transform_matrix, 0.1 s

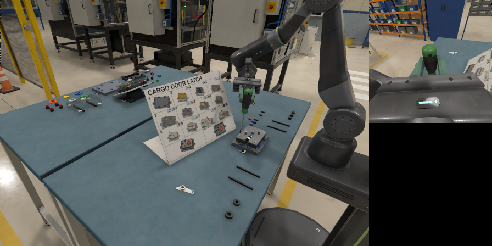R 387 147 222, -41 87 -25, 90 43 0, 32. Base. Camera 141 887 553, 51 -69 -52, -80 -60 2
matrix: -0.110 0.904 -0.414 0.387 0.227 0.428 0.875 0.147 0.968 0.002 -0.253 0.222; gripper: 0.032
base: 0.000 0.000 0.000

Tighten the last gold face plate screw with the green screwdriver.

matrix: -0.137 0.826 -0.548 0.387 0.202 0.564 0.800 0.149 0.970 -0.001 -0.244 0.221; gripper: 0.000
